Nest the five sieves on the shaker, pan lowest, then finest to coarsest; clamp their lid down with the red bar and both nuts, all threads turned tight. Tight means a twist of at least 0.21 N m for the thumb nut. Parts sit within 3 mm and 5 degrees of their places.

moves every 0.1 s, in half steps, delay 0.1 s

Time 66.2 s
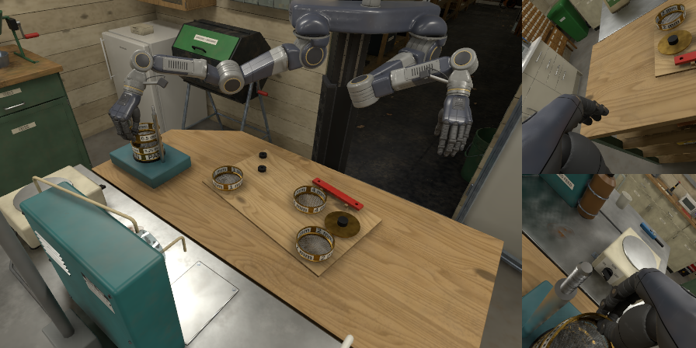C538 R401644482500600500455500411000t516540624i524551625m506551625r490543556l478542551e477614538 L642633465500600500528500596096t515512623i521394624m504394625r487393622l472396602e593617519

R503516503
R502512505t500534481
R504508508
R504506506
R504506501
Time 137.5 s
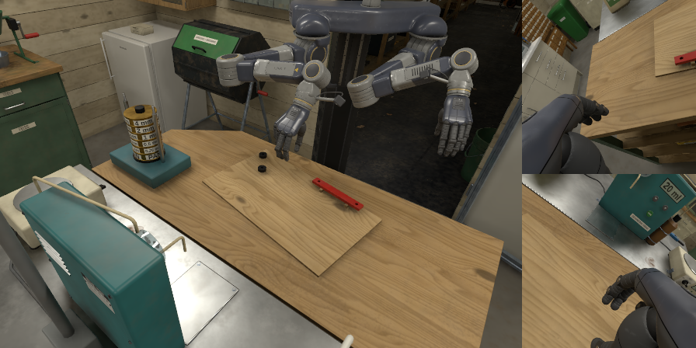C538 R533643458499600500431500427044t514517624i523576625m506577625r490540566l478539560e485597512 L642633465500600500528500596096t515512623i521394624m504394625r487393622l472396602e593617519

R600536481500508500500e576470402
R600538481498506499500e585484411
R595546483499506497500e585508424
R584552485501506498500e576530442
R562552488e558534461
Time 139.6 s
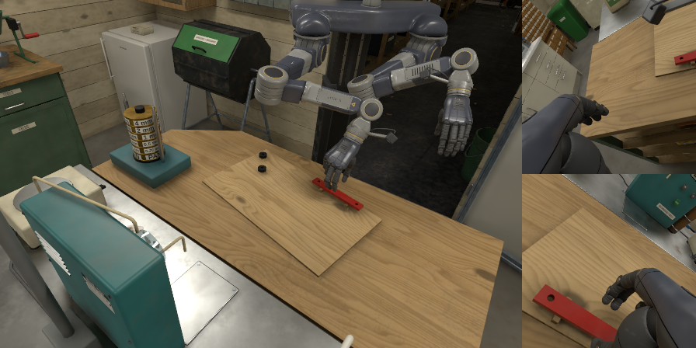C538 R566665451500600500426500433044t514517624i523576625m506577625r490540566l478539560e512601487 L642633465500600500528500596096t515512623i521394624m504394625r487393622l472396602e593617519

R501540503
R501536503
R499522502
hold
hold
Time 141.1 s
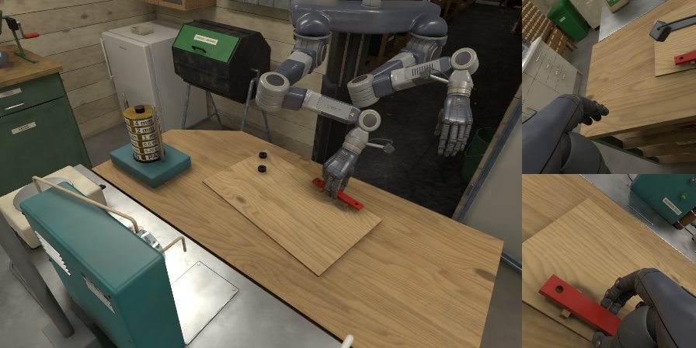C538 R566672450500600500426500433028t515524624i523568625m506567625r490540566l478539560e513605487 L642633465500600500528500596096t515512623i521394624m504394625r487393622l472396602e593617519

Rt500503501m500495500
Rt500503500i500496500m500494499
Rt500499500i500496500m500500499
hold
Rt500508499i500499500m500496499
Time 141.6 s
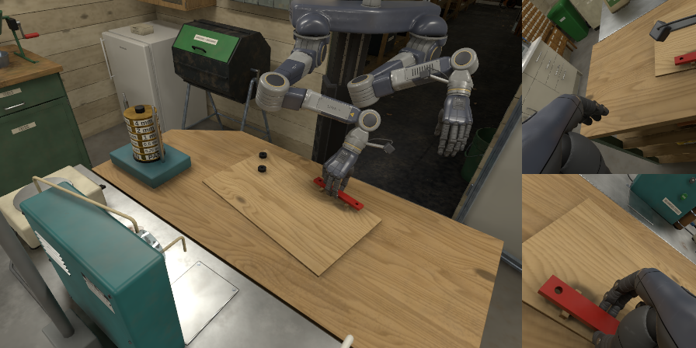C538 R566672450500600500426500433025t515524625i524563625m506564625r490540566l478539560e513605487 L642633465500600500528500596096t515512623i521394624m504394625r487393622l472396602e593617519

Rt502523494i499494498m500489497r500500498l501500498
Rt503534488i498488496m499484494r500500497
Rt504536485i498484494m499482492l501500497
Rt503535485i498483494m499481491r500500497
Rm499481491r500500497l501500498
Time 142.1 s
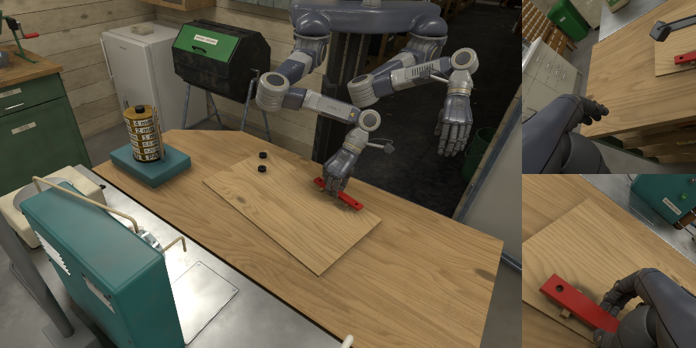C538 R566672451500600500426500433020t516528624i524563625m508563625r490540562l479539556e513605487 L642633465500600500528500596096t515512623i521394624m504394625r487393622l472396602e593617519

R499500502l501500498
R501496503r500500497l500500498
R499488502
R497474503r500501497l500500498e494478500
R492460506500498500500
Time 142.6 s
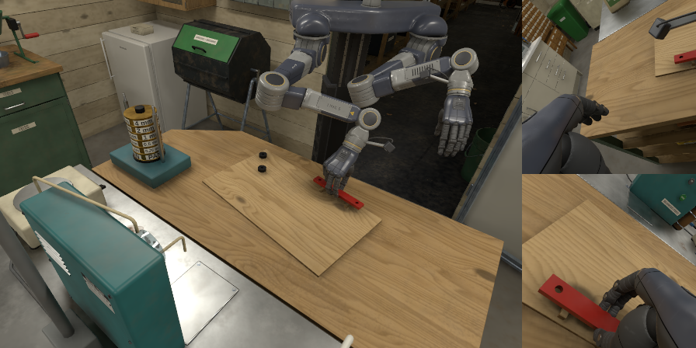C538 R565668451500600500426500433020t516528624i524563625m507563626r490540559l479539554e512603487 L642633465500600500528500596096t515512623i521394624m504394625r487393622l472396602e593617519

R468448512r500501498l500501498
R442444520
R424446524500498500500e426462552
R413452528r499501499l500501499e421458567
R409456529500496500500e422460580
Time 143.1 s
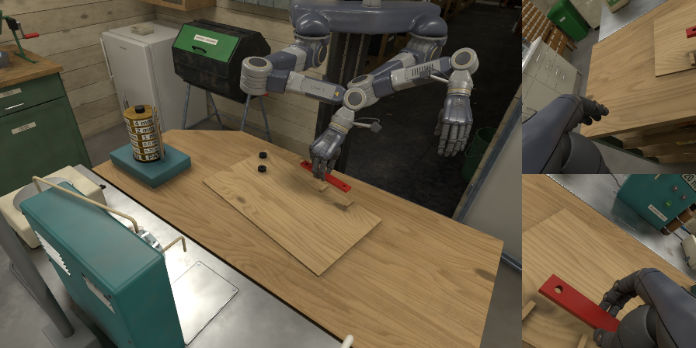C538 R547653456500600500427500432020t516528624i524563625m507563626r490541557l478541552e496593498 L642633465500600500528500596096t515512623i521394624m504394625r487393622l472396602e593617519

R407458528e427466591
R406460530502498501500t503534486r500502499l500501499e432470601
R406460530e443472607
R406462530499496502500e452476615
R406460530e461480620
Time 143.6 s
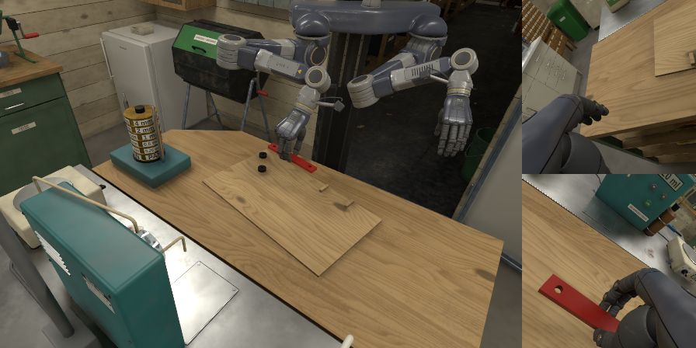C538 R520642464500600500429500429020t516528624i524563625m507563626r490543556l478542551e478585527 L642633465500600500528500596096t515512623i521394624m504394625r487393622l472396602e593617519

R406460530500498500500e475484616
R406460530500498500500e483490617
R406462530500498500500e494492611
R406462530500498500500e502496601
R406460530499496502500e509502588
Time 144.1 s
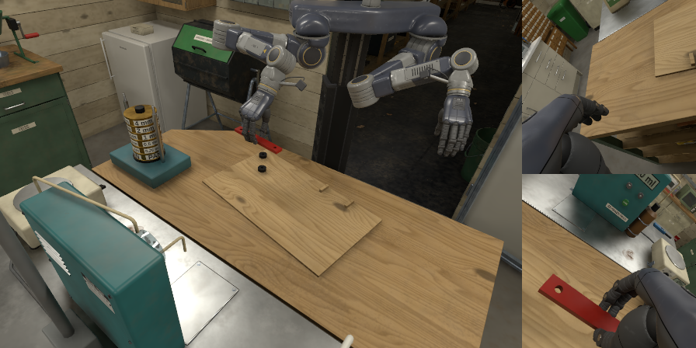C538 R496632471500600500431500428020t516528624i524563625m507563626r490543556l478542551e474582558 L642633465500600500528500596096t515512623i521394624m504394625r487393622l472396602e593617519

R406460530e512502579
R406462530500498500500e514502567
R405460528500496500500m498480490e508528548
R407460528e500572519
R406464530501498503500e497584503
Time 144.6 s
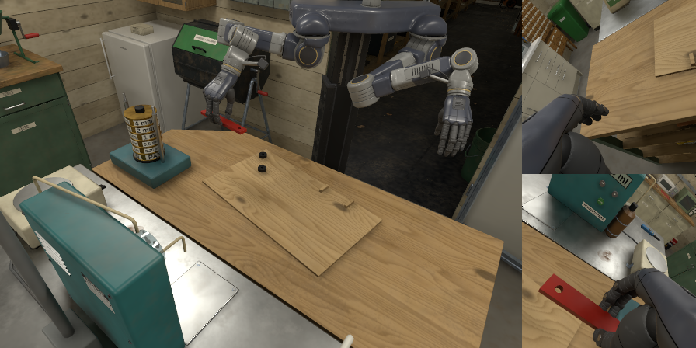C538 R470621478500600500433500426020t516528624i524563625m505562625r490543556l478542551e476590574 L642633465500600500528500596096t515512623i521394624m504394625r487393622l472396602e593617519

R406464530501496503500e499558497
R407462528e499532491
R409460529499498502500e497532480
R407462528499498502500e494532464
R405466528500496500500e493528455
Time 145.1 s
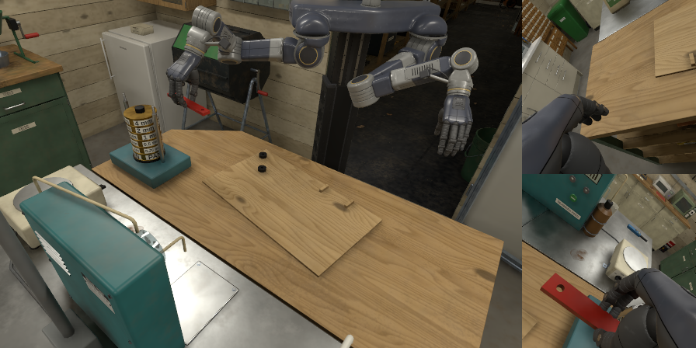C538 R443610486500600500435500424020t516528624i524563625m504562625r490543556l478542551e476602569 L642633465500600500528500596096t515512623i521394624m504394625r487393622l472396602e593617519

R403470527e491502459
R402478524501496503500
R402484524
R407496522499498502500
R417508517499498502500
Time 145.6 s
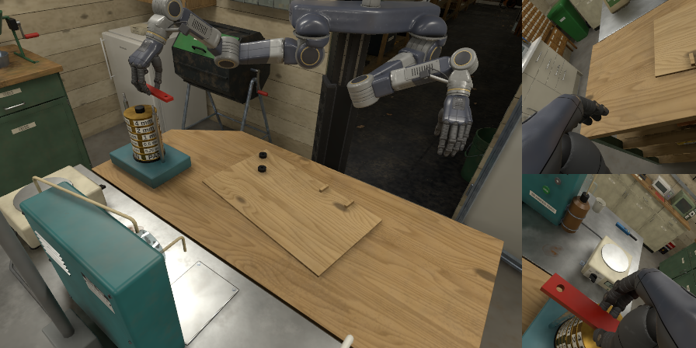C538 R415606492501600500437501422020t516528624i524563625m504562625r490543556l478542551e474598560 L642633465500600500528500596096t515512623i521394624m504394625r487393622l472396602e593617519

R445520510
R475524506
R492516506
R499504504
hold
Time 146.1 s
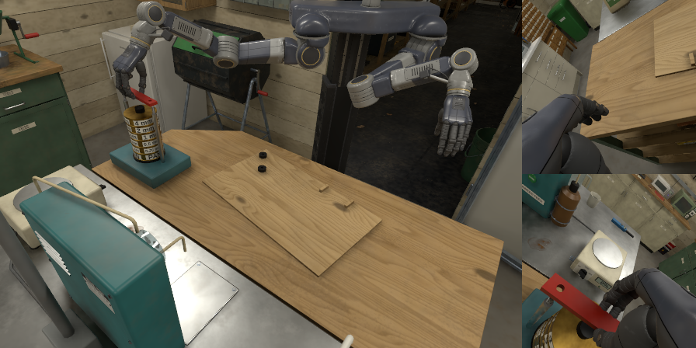C538 R407611494500600500438500422020t516528624i524563625m504562625r490543556l478542551e473598557 L642633465500600500528500596096t515512623i521394624m504394625r487393622l472396602e593617519

hold
hold
Rt502534486
R506498502
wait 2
R504498501500498500500
hold
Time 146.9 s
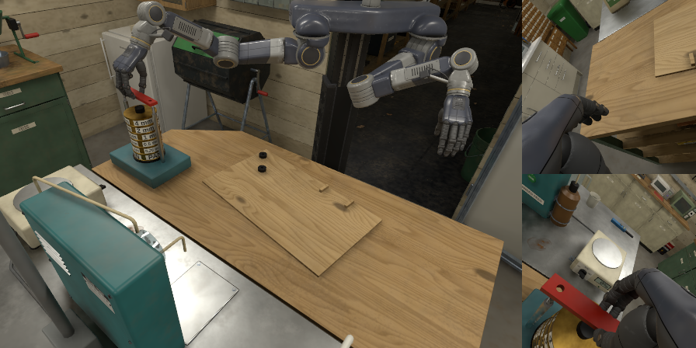C538 R407610494500600500438500422020t516528624i524563625m504562625r490543556l478542551e473598557 L642633465500600500528500596096t515512623i521394624m504394625r487393622l472396602e593617519

hold
R503502503499494502500
R503506503499488502500
R503512503t501534486i497483493m501480489
R503516503
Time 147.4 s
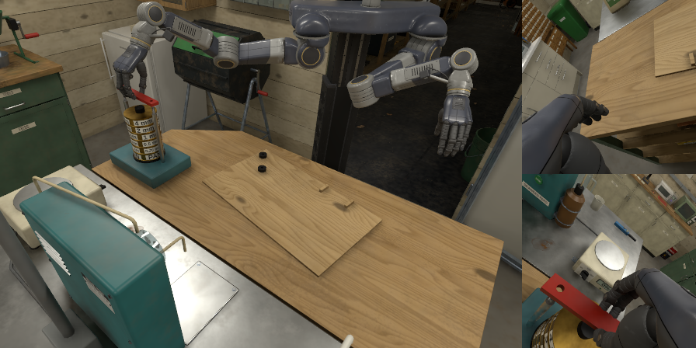C538 R407612494499600500443499418020t516528624i523563625m506562625r490543556l478542551e474599557 L642633465500600500528500596096t515512623i521394624m504394625r487393622l472396602e593617519

R503518503
R502518501i498485495m495482491e502508507
R501526503e501508509
R501532503e502518505
R499542502t505536485m497483493e503524503
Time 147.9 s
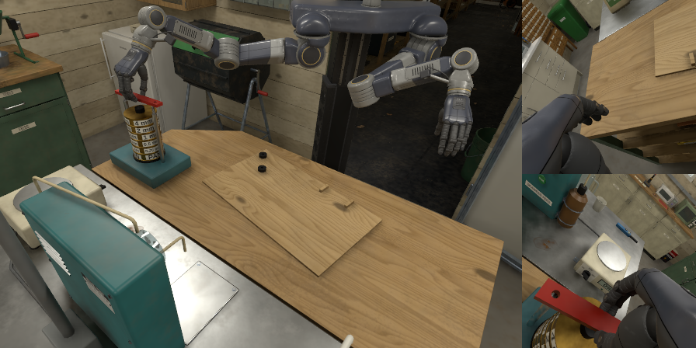C538 R408614493498600499443497418020t513527624i523561624m508562625r490543556l478542551e474601559 L642633465500600500528500596096t515512623i521394624m504394625r487393622l472396602e593617519

R499548502
hold
R499512502500498500500t503518492i499491497m498490496
hold
Rm498489496
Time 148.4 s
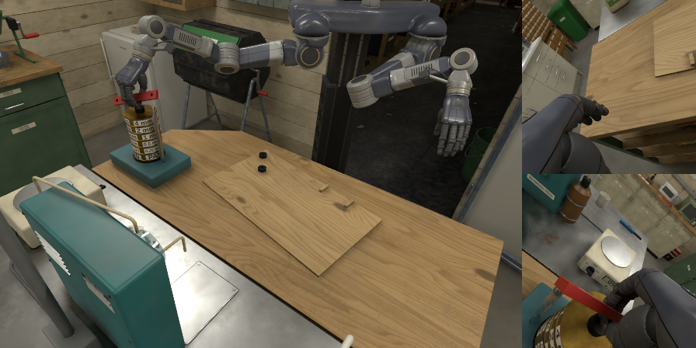C538 R407620494499600500443499418000t515547619i522554623m506552622r490543556l478542551e474604559 L641633465500600500528500596096t515512623i521394624m504394625r487393622l472396602e593617519

R502500501t500491505i502503502m500501503r500497510l501497509
R503500499500496500500t500488505i502501502m501500503
R504498499501492498500m502505502r500498509
R507500498501488498500i501499501
R509500499500484500500i500497501
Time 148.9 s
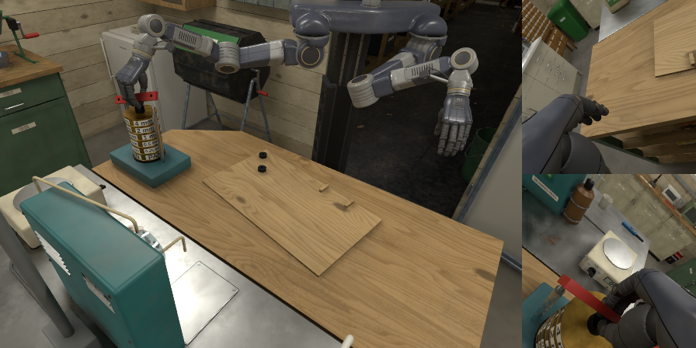C538 R408619493500600500448500415003t515537624i524554625m506555625r490540566l479539559e474603558 L642633465500600500528500596096t515512623i521394624m504394625r487393622l472396602e593617519

R509500499500482500500i500496500
R509500499500480500500t501513496i499496498m499494497r500500499l500500499
R511500500500480500500t503525490i497491495m499487494r500500497l500500497
R510498501500480500500t504534483i496488493m498483491l501500497
R508496501500484500500t504526486i497487493r500500497
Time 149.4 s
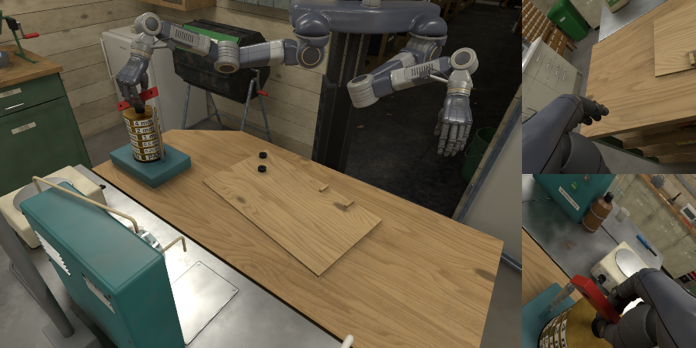C538 R410619493500600500463500407000t515544622i523551624m506551623r490540564l478539558e474602556 L642633465500600500528500596096t515512623i521394624m504394625r487393622l472396602e593617519

R507496498500488500500t504526486r500500497l501501497
Rm497489494
R504498501499498502500i493490496m497488494r500500497
Rr500500497l500500498
Rt503516491l500500498
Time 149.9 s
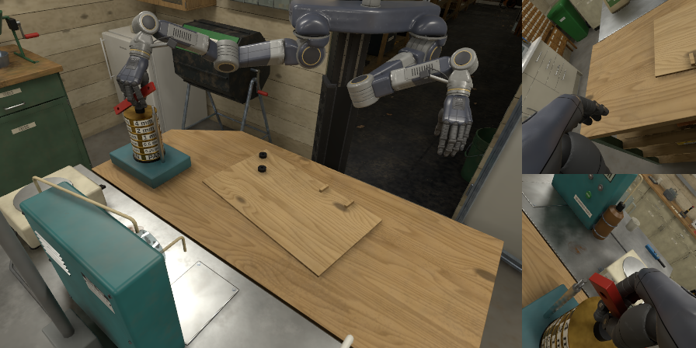C538 R411619492500600500471500404000t515555618i524548623m504545621r490540560l479540554e474601555 L642633465500600500528500596096t515512623i521394624m504394625r487393622l472396602e593617519

Rt504514492i497487494r500501497l500500498
R504500501i497486493l500501498
R506500502
R508500501r500501499
R511500500i496489494l500501499
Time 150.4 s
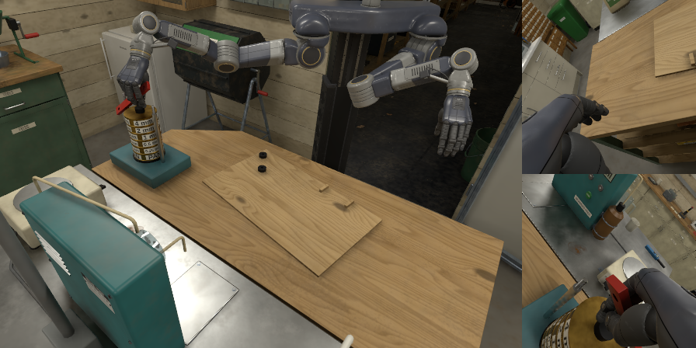C538 R411619492499600500470500404000t515555618i524547623m505544620r490541557l479541551e474602556 L642633465500600500528500596096t515512623i521394624m504394625r487393622l472396602e593617519

R513502498t503514492i496491495r499501499
R513502498m500494497r499501499
R513502498
R513500498i495493497r500501500
R513500500
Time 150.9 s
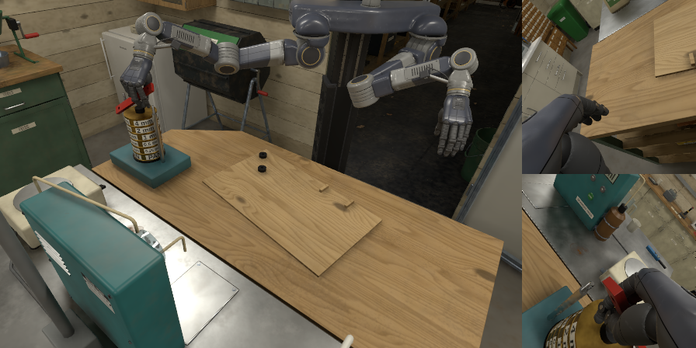C538 R414619491499600500470500405000t517557617i525545622m505542619r490543556l478542551e474604557 L642633465500600500528500596096t515512623i521394624m504394625r487393622l472396602e593617519

R511502500i495491496
R509506499i496487494
R508508501
R506508502i496488494
R504508501t502514492i496490495
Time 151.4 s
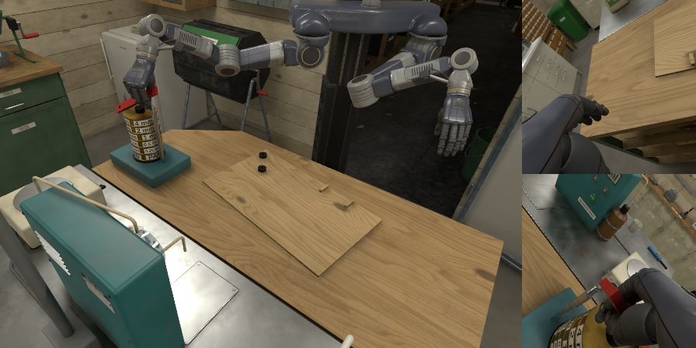C538 R416621491499600500470500405000t516556618i524546623m505540618r490544555l478542550e474606558 L642633465500600500528500596096t515512623i521394624m504394625r487393622l472396602e593617519

R504508501m500496498
Rt501514492
R502504501
R502504501
Ri495492496
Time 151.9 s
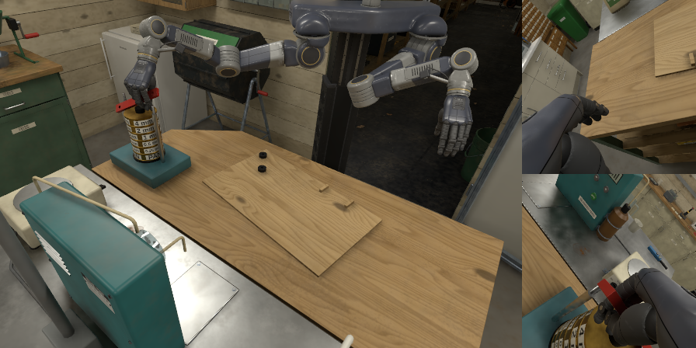C538 R416621491498600500470500404000t516557617i525545623m505540619r490544555l478542550e475607558 L642633465500600500528500596096t515512623i521394624m504394625r487393622l472396602e593617519

hold
Rt501510495i496493497m500497499r500500501
Rt501503498i499497499m500499499
R502500501t501499500i501500500m500501500r500500501
Rt500498500i501501499m500502500r500500501e499492504
Rt500497500i501504500m500504500r500500501
R501498503t500495501i502505501m500505501r500499500
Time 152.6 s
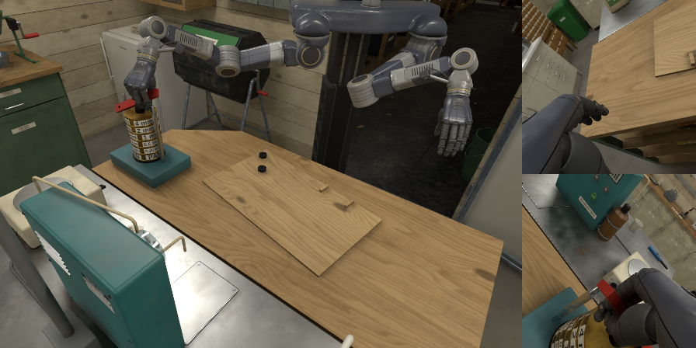C538 R416622491499600500470500404000t516556617i526547623m505541619r490544555l478542550e474606558 L642633465500600500528500596096t515512623i521394624m504394625r487393622l472396602e593617519

Rt499477505i502514501m499517504r500499502l500498504
Rt498458507i501526503m500529507r500498505l500499503
Rt498452507i499519503m500528507r500498508l501498506
R502500501t499472504i498514501m501519504r500499504l501499503
R502500501t500496501i497505500m501508501r500498504l500500502
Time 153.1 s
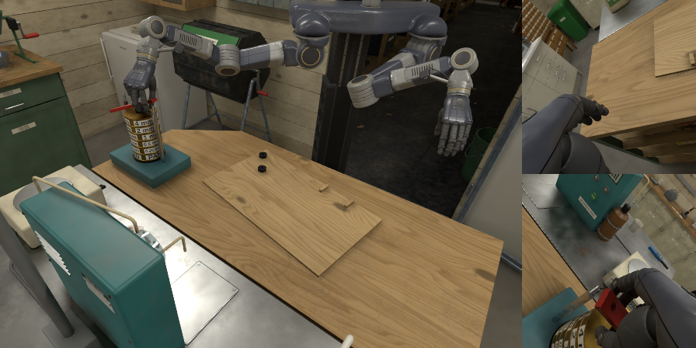C538 R416621490500600500470500404042t515513624i526570626m505570625r490541562l478539556e474606558 L642633465500600500528500596096t515512623i521394624m504394625r487393622l472396602e593617519

Rm501504500r500499503l500500502
Rt500506500r500499503
Rr500500502
Rr500500502l501500502
Ri500501500
